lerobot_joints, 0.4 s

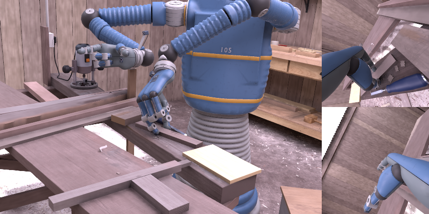R joints 74 78 71 140 -33 100 24, 601 -499 279, 99 10 12, 10 -99 -2, 110, tips 26 -18 196, 27 167 197, 10 70 120, -19 64 107. L joints 104 -22 51 70 67 59 -110, 710 -228 26, 24 39 -89, -87 50 -2, 19, tips 26 -43 198, 28 -106 200, 11 -69 116, -18 -65 103. Torso joints 231. Camera 1968 -20 510, -94 -16 -30, -18 98 5
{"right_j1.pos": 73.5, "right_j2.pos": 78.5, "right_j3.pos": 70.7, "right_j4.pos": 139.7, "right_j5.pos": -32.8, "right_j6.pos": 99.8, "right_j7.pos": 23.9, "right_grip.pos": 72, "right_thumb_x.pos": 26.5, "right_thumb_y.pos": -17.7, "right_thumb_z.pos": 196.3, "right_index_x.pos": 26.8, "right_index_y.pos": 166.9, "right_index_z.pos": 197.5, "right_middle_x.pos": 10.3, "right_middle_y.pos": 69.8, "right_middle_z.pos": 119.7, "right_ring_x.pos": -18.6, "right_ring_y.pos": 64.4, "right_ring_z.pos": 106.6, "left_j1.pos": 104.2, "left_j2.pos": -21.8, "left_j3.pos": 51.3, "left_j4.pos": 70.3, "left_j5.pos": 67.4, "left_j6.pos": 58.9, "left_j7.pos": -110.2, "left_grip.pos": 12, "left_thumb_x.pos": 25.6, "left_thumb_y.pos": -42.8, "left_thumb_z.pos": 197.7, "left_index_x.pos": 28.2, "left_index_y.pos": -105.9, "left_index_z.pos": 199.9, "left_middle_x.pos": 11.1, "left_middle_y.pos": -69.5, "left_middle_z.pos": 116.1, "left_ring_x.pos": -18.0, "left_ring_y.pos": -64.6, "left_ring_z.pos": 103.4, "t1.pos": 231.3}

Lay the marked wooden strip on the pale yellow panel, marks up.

{"right_j1.pos": 73.4, "right_j2.pos": 78.4, "right_j3.pos": 70.7, "right_j4.pos": 139.7, "right_j5.pos": -32.9, "right_j6.pos": 99.9, "right_j7.pos": 24.0, "right_grip.pos": 72, "right_thumb_x.pos": 26.3, "right_thumb_y.pos": -17.3, "right_thumb_z.pos": 196.4, "right_index_x.pos": 26.7, "right_index_y.pos": 166.8, "right_index_z.pos": 197.5, "right_middle_x.pos": 10.5, "right_middle_y.pos": 69.7, "right_middle_z.pos": 119.2, "right_ring_x.pos": -18.7, "right_ring_y.pos": 64.4, "right_ring_z.pos": 106.5, "left_j1.pos": 104.6, "left_j2.pos": -18.2, "left_j3.pos": 56.8, "left_j4.pos": 72.1, "left_j5.pos": 65.7, "left_j6.pos": 62.4, "left_j7.pos": -113.6, "left_grip.pos": 2, "left_thumb_x.pos": 28.0, "left_thumb_y.pos": -61.9, "left_thumb_z.pos": 193.1, "left_index_x.pos": 30.4, "left_index_y.pos": -87.3, "left_index_z.pos": 195.3, "left_middle_x.pos": 11.1, "left_middle_y.pos": -69.4, "left_middle_z.pos": 108.3, "left_ring_x.pos": -18.0, "left_ring_y.pos": -64.6, "left_ring_z.pos": 97.5, "t1.pos": 232.3}
